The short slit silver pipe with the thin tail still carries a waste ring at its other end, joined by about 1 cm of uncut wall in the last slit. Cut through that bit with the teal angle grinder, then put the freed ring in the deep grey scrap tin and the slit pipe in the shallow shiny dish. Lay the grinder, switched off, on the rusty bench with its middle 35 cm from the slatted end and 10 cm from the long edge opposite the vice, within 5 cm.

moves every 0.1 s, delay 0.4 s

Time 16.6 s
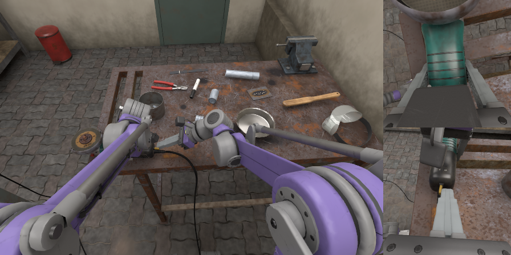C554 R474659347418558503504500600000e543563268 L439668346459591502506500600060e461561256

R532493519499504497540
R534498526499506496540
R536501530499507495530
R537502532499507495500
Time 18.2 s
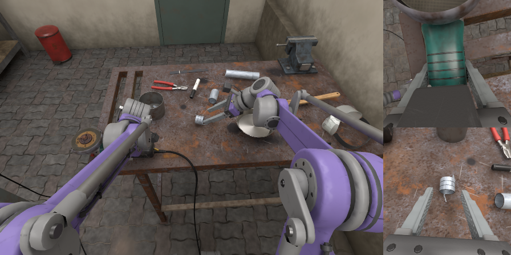C554 R519656380433571519528501596052e551567276 L439668346459591502505500600060e461561256

hold
hold
hold
hold
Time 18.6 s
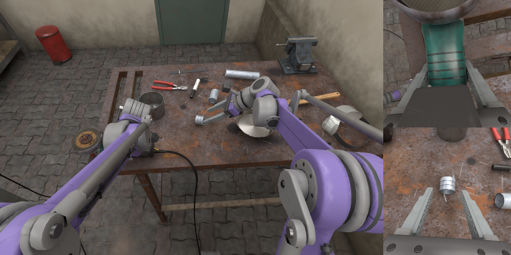C553 R514653380433572519528500596052e545563275 L434664346459591502505500600060e455557256

hold
hold
hold
hold
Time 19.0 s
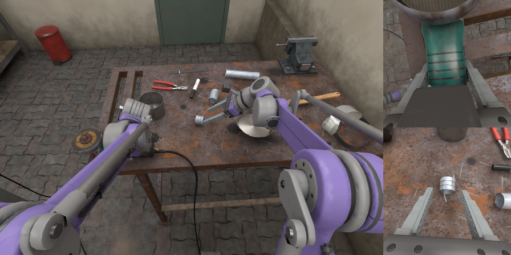C553 R514653380433572519528500596052e545563275 L434664346459591502505500600060e455557256

hold
hold
hold
hold
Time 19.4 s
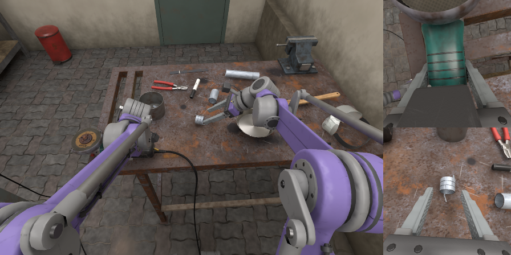C553 R514653380433572519528500596052e545563275 L434664346459591502505500600060e455557256

hold
hold
hold
hold
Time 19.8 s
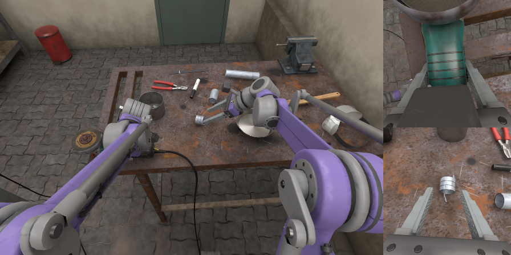C553 R514653380433572519528500596052e545563275 L434664346459591502505500600060e455557256

hold
hold
R492509503500500500497 L499499501500498506500
R485517505 L497498501501498513500
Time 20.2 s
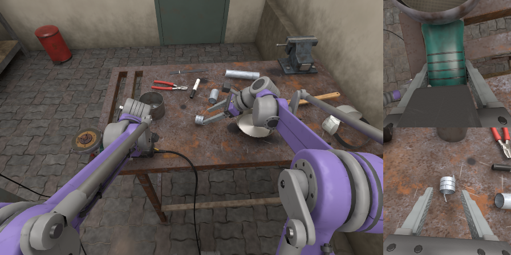C553 R514653380433572519528500596052e545563275 L434664346459591502505500600060e455557256

R483519506 L496497501501499517500
R486516505 L496496500500500517500
R488513503 L497495500501500517500
R492509502500500500460 L497494500501500516500
